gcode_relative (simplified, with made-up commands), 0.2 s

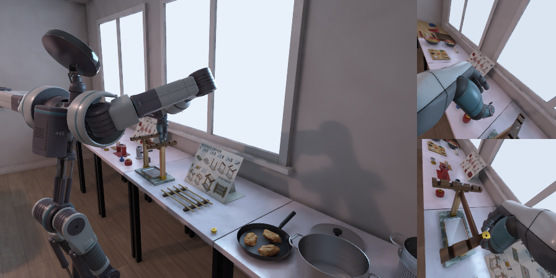R 628 4 1109, 0 1 -100, 90 44 0, 17, tips 21 39 153, 34 76 155, 9 77 155. L 616 430 1230, 58 -58 -58, -70 -71 0, 47, tips 21 -24 153, 30 -91 155, 6 -91 154. Base. Camera -675 -1155 1577, 83 50 -26, 53 -85 3

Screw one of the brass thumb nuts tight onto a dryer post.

T1 G91 G1 X-0.5 Y0.5 Z-0.4 A0.0 B0.1 C-19.5 S2.2
T1 M100 (thumb) 1.1 3.6 -1.5
T1 M100 (index) -0.8 -2.1 -0.5
T1 M100 (middle) -0.6 -2.7 -0.7
T2 G91 G1 X0.0 Y0.0 Z0.0 A0.0 B0.0 C0.0 S46.3
